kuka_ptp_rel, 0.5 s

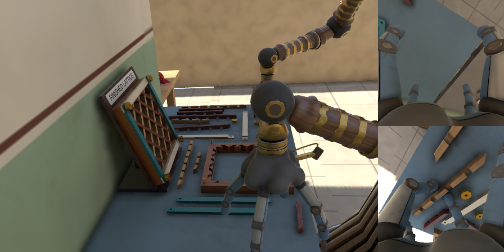R joints 93 51 -123 117 41 -85 44, 434 -336 18, 0 0 -100, 100 -8 0, 28, tips 0 -23 179, 145 0 159, 0 24 179, -146 0 158. L joints 96 35 -76 111 38 -115 -24, 479 562 170, 0 0 -100, -94 34 0, 195, tips 0 110 179, 110 0 179, 0 -110 179, -110 0 179. Torso joints 509. Base. Camera 527 1216 713, 16 -89 -42, -99 -14 -9

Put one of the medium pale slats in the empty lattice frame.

R: PTP_REL {A1 -0.11, A2 0.14, A3 0.43, A4 0.56, A5 0.29, A6 -0.58, A7 0.18}
R: GRIP(22.3)
R: SET_thumb({thumb_x 0.0, thumb_y 3.9, thumb_z -0.2})
R: SET_middle({middle_x 0.1, middle_y -4.1, middle_z -0.2})
